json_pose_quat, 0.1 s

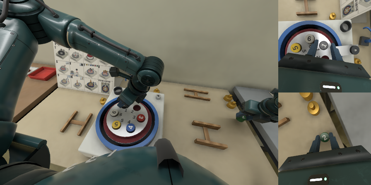R 478 -427 832, 34 -8 -94, -26 -97 -1, 30. L 367 137 939, 15 50 -85, 96 -29 1, 41. Base. Head 12 45. Camera 109 16 1266, 69 15 -71, 21 -98 0
{"right": {"position": [0.478, -0.427, 0.832], "rotation": [0.020, 0.976, -0.130, 0.175], "gripper": 0.030}, "left": {"position": [0.367, 0.137, 0.939], "rotation": [0.159, -0.772, -0.576, -0.219], "gripper": 0.041}, "base": [0.000, 0.000, 0.000], "head": [0.210, 0.785]}

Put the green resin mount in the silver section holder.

{"right": {"position": [0.469, -0.388, 0.863], "rotation": [0.020, 0.978, -0.108, 0.176], "gripper": 0.000}, "left": {"position": [0.372, 0.163, 0.949], "rotation": [0.134, -0.812, -0.523, -0.220]}}
